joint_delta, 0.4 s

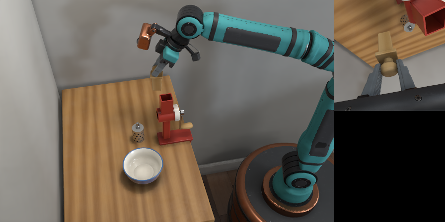R joints 36 -6 87 4 70 -5, 577 -358 268, 43 -24 -87, 52 85 3, 29. Base. Camera 1031 527 1122, -33 -59 -73, -87 49 0

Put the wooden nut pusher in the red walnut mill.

R443506428553614445491 B500500500
